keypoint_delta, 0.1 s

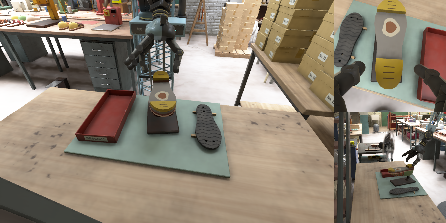R -22 260 603, 1 80 -60, -100 -4 -8, 93, tips 0 -60 176, 30 121 160, 0 56 178, -30 119 162. Camera 458, 1 62 78, 100 -1 0

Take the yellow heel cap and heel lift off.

R501512501483499497516501501t500510500i500504497m500490500r500506494
